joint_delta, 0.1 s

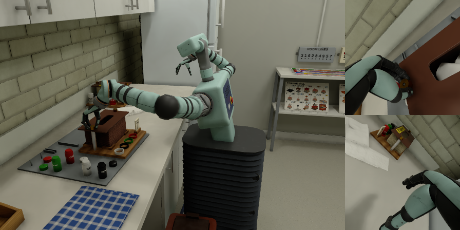R joints -30 83 87 134 137 -111 70, 326 -391 194, 0 0 -100, 100 0 0, 81, tips 13 -10 103, 18 89 104, 3 90 105. L joints 64 110 -40 107 109 -76 62, 515 459 141, -2 0 -100, -96 -27 2, 14, tips 12 -28 104, 20 -53 105, 6 -55 104. Torso joints 147. Base. Camera -150 1392 640, 28 -88 -38, -95 -30 -1

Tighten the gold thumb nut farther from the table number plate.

R500501499499499501499500t500500500 L488514476419696607051486t502484495i498510497m499506498 B500500500
